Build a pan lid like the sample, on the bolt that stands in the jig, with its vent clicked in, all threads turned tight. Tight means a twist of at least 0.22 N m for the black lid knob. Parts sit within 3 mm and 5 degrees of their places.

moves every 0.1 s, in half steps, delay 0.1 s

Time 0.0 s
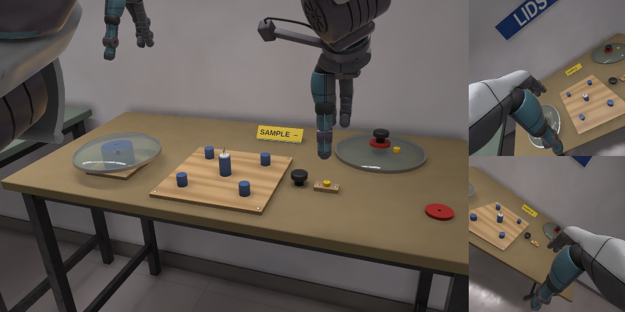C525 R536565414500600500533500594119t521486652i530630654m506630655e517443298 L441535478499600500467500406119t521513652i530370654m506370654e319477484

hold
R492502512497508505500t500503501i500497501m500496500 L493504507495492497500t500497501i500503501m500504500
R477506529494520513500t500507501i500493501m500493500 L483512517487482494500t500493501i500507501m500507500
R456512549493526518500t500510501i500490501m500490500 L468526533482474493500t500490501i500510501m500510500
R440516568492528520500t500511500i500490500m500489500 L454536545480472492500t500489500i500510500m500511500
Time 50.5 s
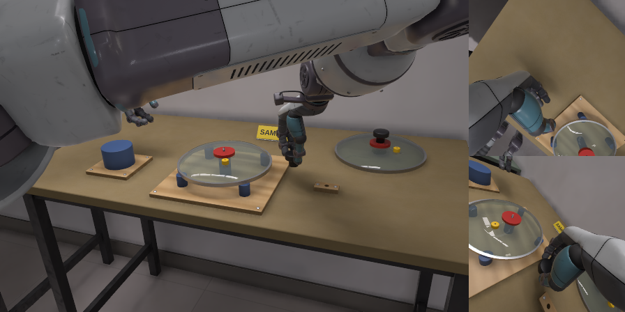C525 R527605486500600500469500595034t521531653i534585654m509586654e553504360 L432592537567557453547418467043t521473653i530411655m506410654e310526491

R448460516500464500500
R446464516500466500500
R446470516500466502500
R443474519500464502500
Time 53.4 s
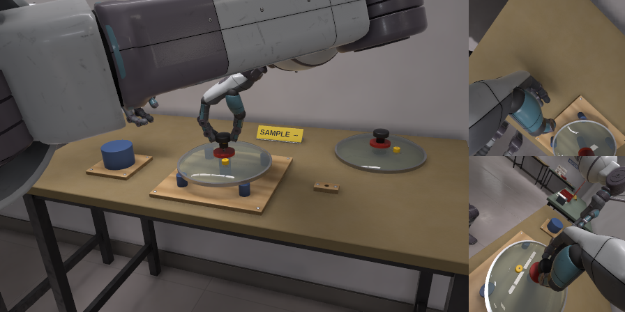C525 R486598498500600500404500527034t522530653i534585654m509585654e543513392 L432592537567557453547418467043t521473653i530411655m506410654e310526491

R500510500
R500508500
hold
Rt501517496
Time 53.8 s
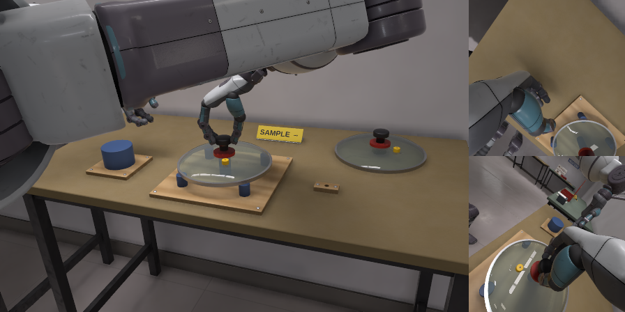C525 R486600498500600500404500527034t522530653i534585654m509585654e543513392 L432592537567557453547418467043t521473653i530411655m506410654e310526491

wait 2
R500502500500522500500
R500502500500546500500
R500502500500558500500
R502502500500562500500
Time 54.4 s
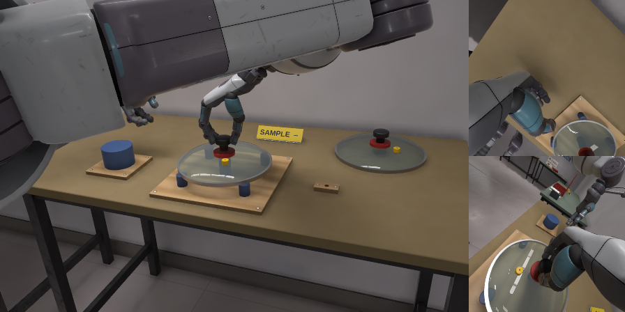C525 R486600498500600500412500547034t522530653i534585654m509585654e545509388 L432592537567557453547418467043t521473653i530411655m506410654e310526491

R500502500500564500500
R500502500502556500500
R500502500502542500500e486438501
R500502502502532500500
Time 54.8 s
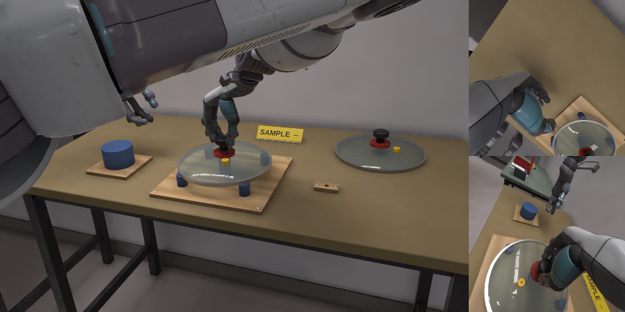C525 R486600498500600500439500579034t522530653i534585654m509585654e544495385 L432592537567557453547418467043t521473653i530411655m506410654e310526491

R500502502500528498500
R500502502500528498500
R500502502500528500500e459426530
R500502502500528500500e464442525
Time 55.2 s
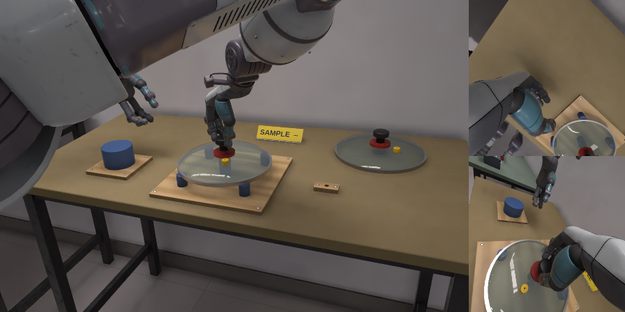C525 R486600498500600500458500591034t522530653i534585654m509585654e537481390 L432592537567557453547418467043t521473653i530411655m506410654e311526491

R500502500500528498500e482472512
R500504500500536498500e515526491
R500504500500548500500e543574471
R504502501500556500500e547594471
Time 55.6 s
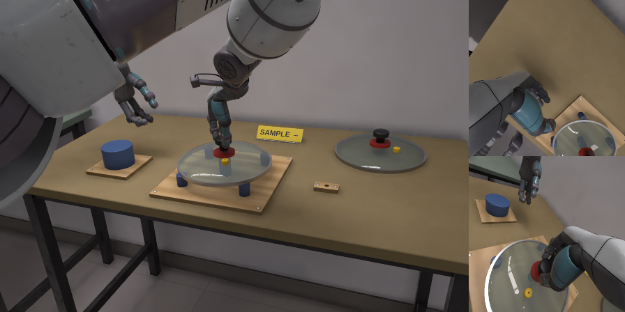C525 R485600497500600500481500598034t521530653i534584654m509585654e539484388 L432592537567557453547418467043t521473653i530411655m506410654e310526491

R504502501500560500500e535590483
R502502500500572498500e514566510 Le500492500
R502502500500584498500
R500502500500594498500
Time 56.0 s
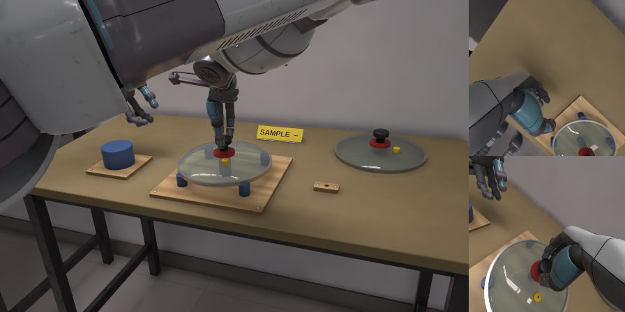C525 R485600498499600500530500595034t522530653i534585654m509585654e542497390 L432592537567557453547418467043t521473653i530411655m506410654e310525491

R500504500500604498500e452506591
R500504500498612498500
R502502500496614499500e441514597
R500504500495608497500e443526588
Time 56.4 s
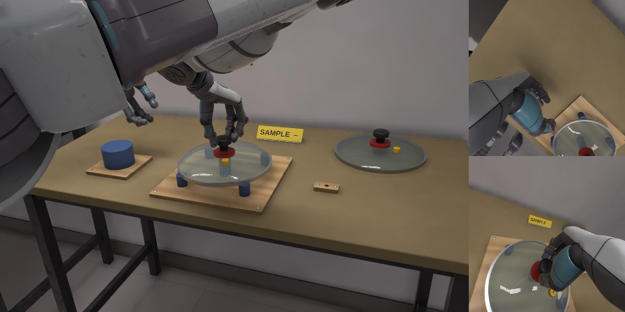C525 R486600498498600501588501547034t522530653i534584654m509585654e531499408 L432592537567557453547418467043t521473653i530411655m506410654e311525491

R500504498495592497500e463558564
R500504498496578499500e485600539
R502504498496552499500e497590519
R501504496496522499500
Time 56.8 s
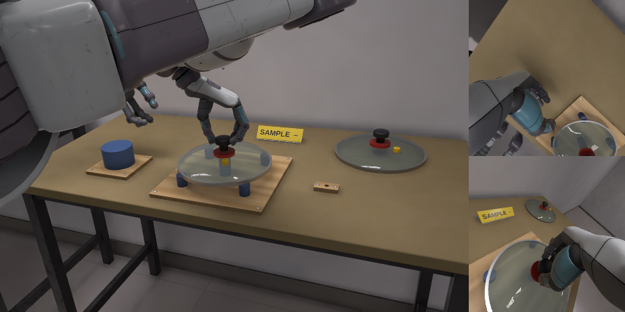C525 R486600498499600501599501485034t521530653i534584654m509585653e527514417 L432592537567557453547418467043t521473653i530411655m506410654e311525491

hold
hold
R500500500500500500500
hold
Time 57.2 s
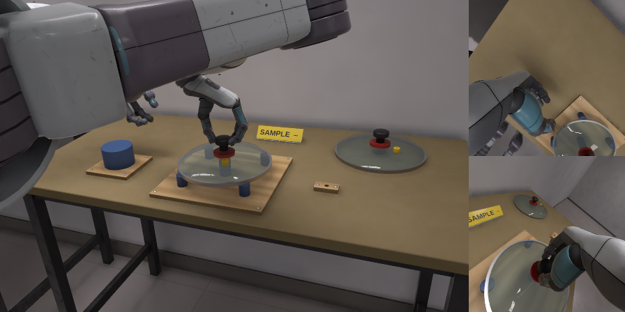C525 R486600498500600501598500480034t521530653i534584654m509585653e526515418 L432592537567557453547418467043t521473653i530411655m506410654e310525491

hold
hold
hold
R502502498498498500500t501509498i499496499m500497499
R501504496498494500500t500499500i500499500m500499500
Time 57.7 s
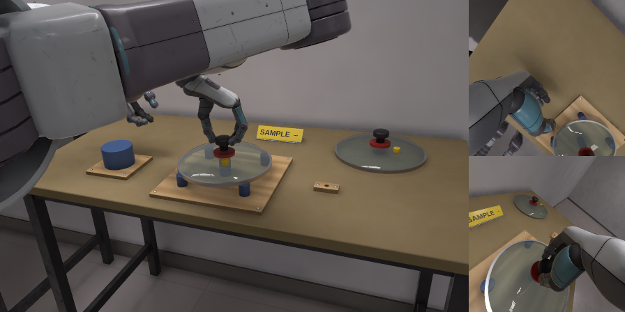C525 R486600498500600501598500480034t521530653i534584654m509585654e527515418 L432592537567557453547418467043t521473653i530411655m506410654e310525491

R501504496498492500500i500501500m500501500e503490495
R500504498498488500500e500478498
R500502500500474500500t499500500i500501500m500502500e506466489
R500500500500456500500i500501500m500502500
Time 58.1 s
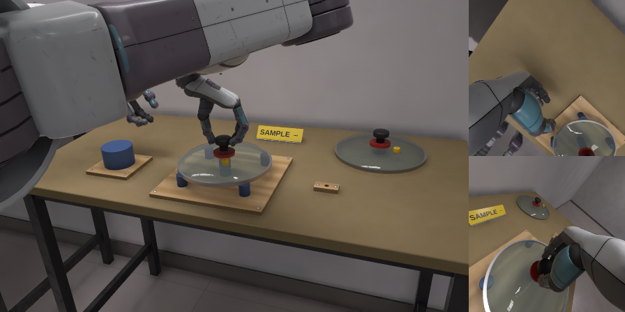C525 R486600498500600500599500489038t522528653i534586654m509586654e527511417 L432592537567557453547418467043t521473653i530411655m506410654e310525491

R502500498500428500500t499499500i500502500m500503500
R502498500500402502500t500499500i500502500m500501500
R502498498502390502500e561486405
R502498498502388502500
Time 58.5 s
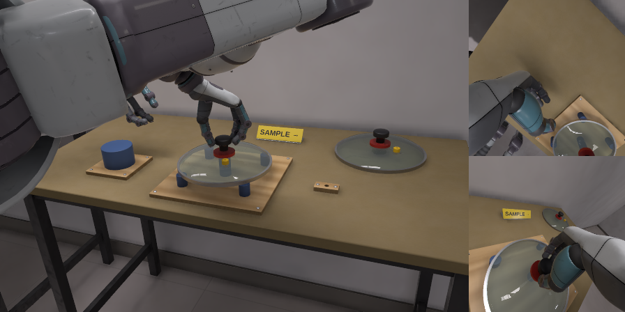C525 R486600498501600499589500546041t521526653i534588655m509588654e536506404 L432592537567557453547418467043t521473653i530411655m506410654e310525491

R502500500502392502500
R502498502503396504500i500501500m500501500e547504406
R500498502503404504500m500501501e533490425 Le502496500
R500500500501414504500e507446460
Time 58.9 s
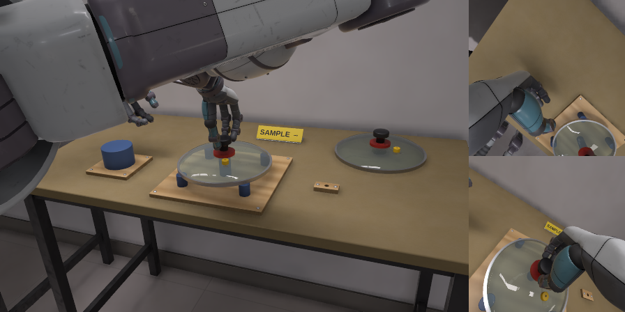C525 R486600498501600499530500595042t521526653i534589655m509588654e545504386 L432592537567557453547418467043t521473653i530411655m506410654e310525491

R500500500501420504500m500501501e484412491
R500496502503438504500
R503494504502454502500
R504500501498462502500
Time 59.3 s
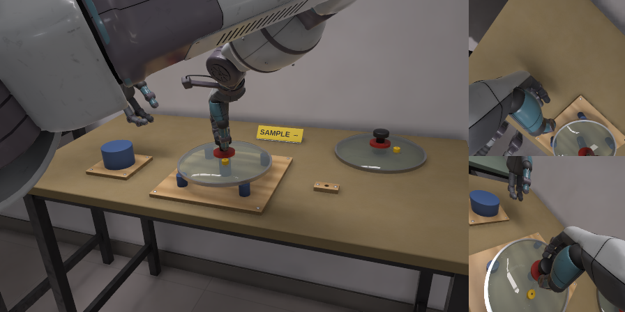C525 R485600497501600500478500598043t521526653i534590655m509590655e542490385 L432592537567557453547418467043t521473653i530411655m506410654e310525491

R502498502498464502500e490482510
R500500502500464502500
R500500502500462500500
R502500500500456500500
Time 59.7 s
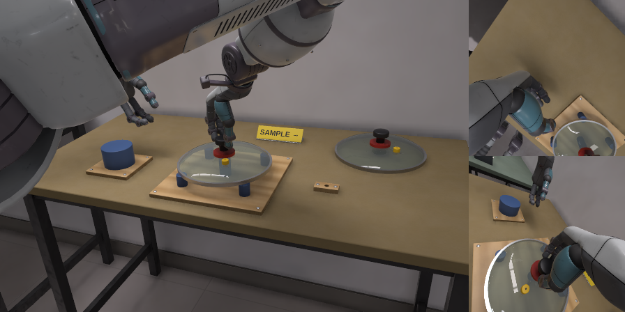C525 R486600498501600500452500588043t521526653i534590655m509590655e543493385 L432592537567557453547418467043t521473653i530411655m506410654e310525491

R502500500500452502500
R502502500500448502500
R500500500500446502500
R500500500500436500500
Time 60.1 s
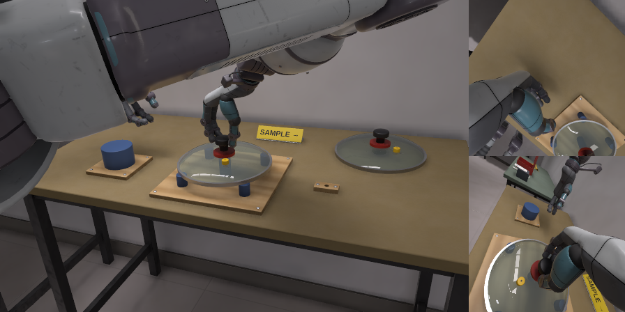C525 R486600498500600500424500565043t521526653i534590655m509590655e546508385 L432592537567557453547418467043t521473653i530411655m506410654e311525491

R500502500500422500500
R498502500498436500500
R498502502498470500500
hold
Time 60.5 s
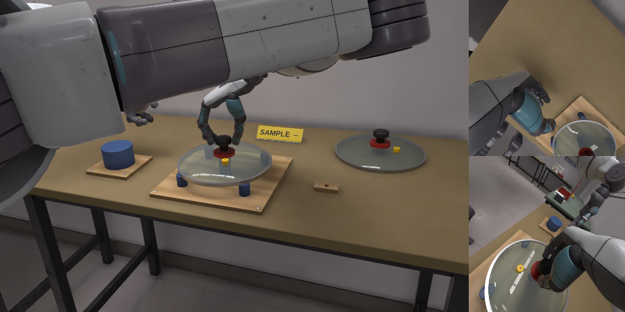C525 R485600498499600500403499524043t521526653i534590655m509590655e543516393 L432592537567557453547418467043t521473653i530411655m506410654e311525491

hold
hold
hold
hold
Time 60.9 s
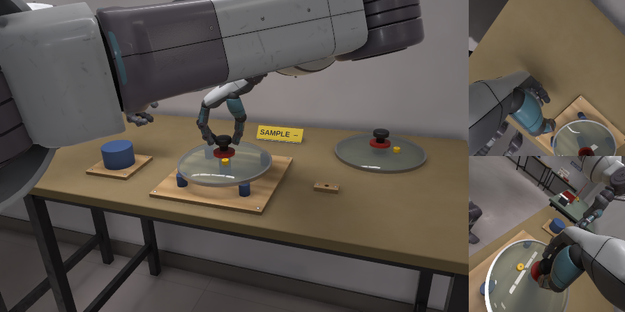C525 R486600498500600500403500524043t521526653i534590655m509590655e543515393 L432592537567557453547418467043t521473653i530411655m506410654e311525491

R500502502
hold
hold
Rm500499500
R500500500500502500500t500504500i500496500m500496500
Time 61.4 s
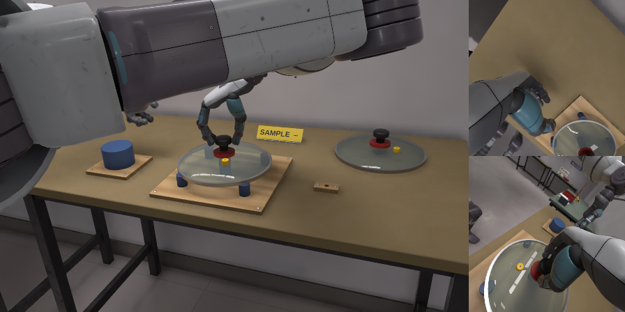C525 R486600498500600500403500524043t521526653i534590655m509589655e543516393 L432592537567557453547418467043t521473653i530411655m506410654e311525491

R500498498500506500500t500505500i500495500m500494500
R500498498500508500500t500505500i500495500m500494500
R500498500500510500500t500501500i499500500m500499499
R502498500500516500500t501507498i499498499m500496498
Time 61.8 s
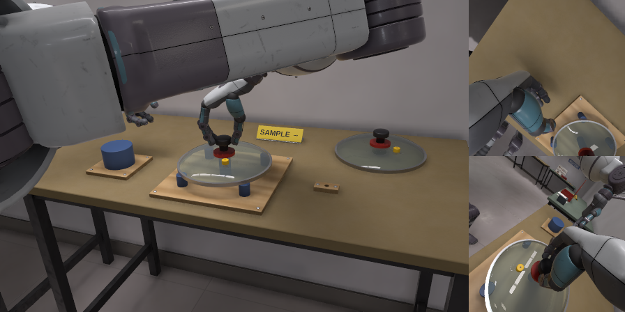C525 R485600498500600500404500528037t521528654i534586655m509586655e544515392 L432592537567557453547418467043t521473653i530411655m506410654e310525491

R502500500500526500500t502514497i499495499m500494497
R500500500500544500500t502518496i499492498m500491497
R500498500502560500500i499492498
R500498500502566500500i499491498m499490497
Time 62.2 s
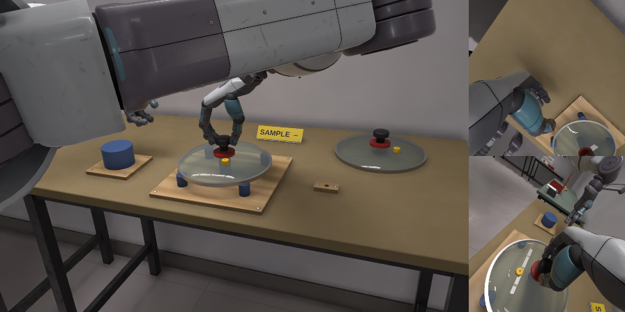C525 R486600498500600499414500552035t522531653i534586654m509586654e546509386 L432592537567557453547418467043t521473653i530411655m506410654e311525491

R500498500502558500500
R500498500500544500500
R500498502500536500500
R500498502500534500500
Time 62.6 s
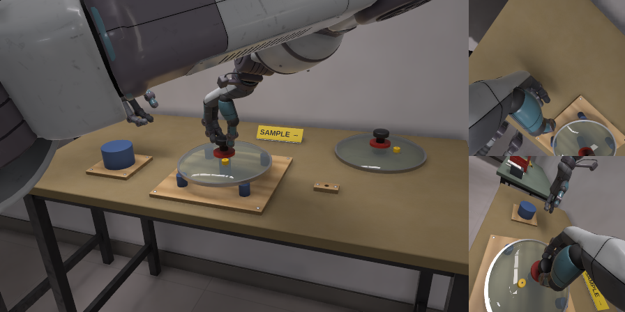C525 R486600498500600500441500581034t522530653i534585654m508585654e544497385 L432592537567557453547418467043t521473653i530411655m506410654e310525491

R498498500502532498500
R500498500502532498500e464424525
R500498500500534500500e474446515
R500500500498538500500e496494503
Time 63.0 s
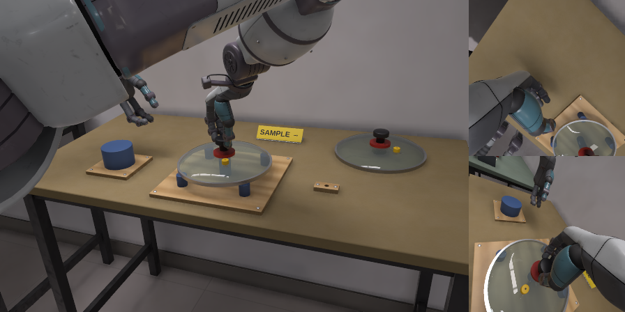C525 R486600497500600500462500593034t522530653i534585654m508585654e538483389 L432592537567557453547418467043t521473653i530411655m506410654e311525491

R500500500500540500500e518532486
R500500500500540500500e527554481
R502498500500542500500e527564483
R502500500500542500500e522560488
